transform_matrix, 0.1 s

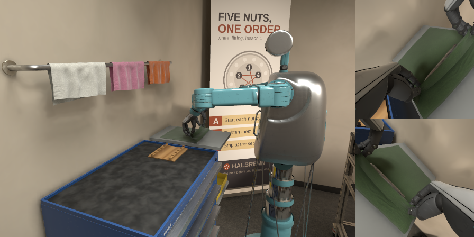R 527 -154 1000, -21 -3 -98, 97 13 -21, 0, tips 15 41 124, 22 54 126, 4 53 125. L 517 54 999, -21 1 -98, -98 4 21, 0, tips 17 -46 121, 23 -58 126, 4 -53 123. Base. Camera -27 1288 1439, 44 -86 -24, -89 -46 -1
right matrix: -0.128 0.970 -0.205 0.527 0.992 0.125 -0.028 -0.154 -0.002 -0.207 -0.978 1.000; gripper: 0.000; thumb: 0.015 0.041 0.124; index: 0.022 0.054 0.126; middle: 0.004 0.053 0.125
left matrix: -0.043 -0.977 -0.208 0.517 -0.999 0.041 0.012 0.054 -0.003 0.208 -0.978 0.999; gripper: 0.000; thumb: 0.017 -0.046 0.121; index: 0.023 -0.058 0.126; middle: 0.004 -0.053 0.123
base: 0.000 0.000 0.000

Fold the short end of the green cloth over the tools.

right matrix: -0.128 0.970 -0.206 0.527 0.992 0.125 -0.028 -0.154 -0.002 -0.208 -0.978 0.999; gripper: 0.040; thumb: 0.015 0.017 0.124; index: 0.021 0.074 0.125; middle: 0.004 0.076 0.125
left matrix: -0.043 -0.977 -0.208 0.517 -0.999 0.041 0.012 0.054 -0.004 0.208 -0.978 0.999; gripper: 0.038; thumb: 0.015 -0.017 0.124; index: 0.021 -0.076 0.125; middle: 0.004 -0.072 0.125
